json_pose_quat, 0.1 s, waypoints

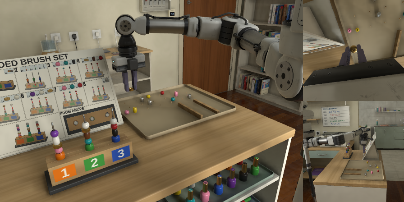R 756 183 129, 1 -1 -100, 0 -100 1, 21. Base. Camera -18 516 426, 81 -44 -39, -49 -87 -3
{"arm": {"position": [0.756, 0.183, 0.129], "rotation": [0.007, 1.000, 0.001, 0.006], "gripper": 0.021}, "base": [0.000, 0.000, 0.000]}

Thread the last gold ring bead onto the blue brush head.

{"arm": {"position": [0.714, 0.213, 0.148], "rotation": [0.005, 1.000, 0.001, 0.004], "gripper": 0.016}}
